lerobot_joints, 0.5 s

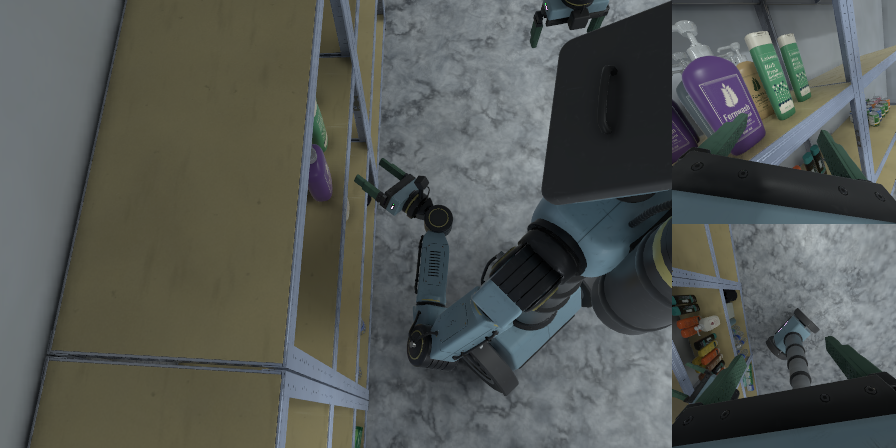R joints 126 54 -100 122 -61 96 -79, 330 -221 803, 0 0 -100, -56 -83 0, 110. L joints 3 37 -42 118 120 57 54, 469 227 574, 99 13 2, 12 -83 -55, 97. Torso joints 449. Camera -29 548 1889, 33 -12 -94, -65 -75 -13
{"right_j1.pos": 126.3, "right_j2.pos": 54.4, "right_j3.pos": -99.7, "right_j4.pos": 122.0, "right_j5.pos": -61.4, "right_j6.pos": 95.8, "right_j7.pos": -78.6, "right_grip.pos": 100, "left_j1.pos": 3.4, "left_j2.pos": 37.2, "left_j3.pos": -42.2, "left_j4.pos": 118.3, "left_j5.pos": 119.8, "left_j6.pos": 56.6, "left_j7.pos": 53.5, "left_grip.pos": 88, "t1.pos": 449.3}

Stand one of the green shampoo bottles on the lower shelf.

{"right_j1.pos": 126.3, "right_j2.pos": 54.4, "right_j3.pos": -99.7, "right_j4.pos": 122.0, "right_j5.pos": -61.4, "right_j6.pos": 95.8, "right_j7.pos": -78.6, "right_grip.pos": 100, "left_j1.pos": 15.2, "left_j2.pos": 6.6, "left_j3.pos": -36.6, "left_j4.pos": 102.7, "left_j5.pos": 114.6, "left_j6.pos": 76.7, "left_j7.pos": 55.2, "left_grip.pos": 86, "t1.pos": 449.3}
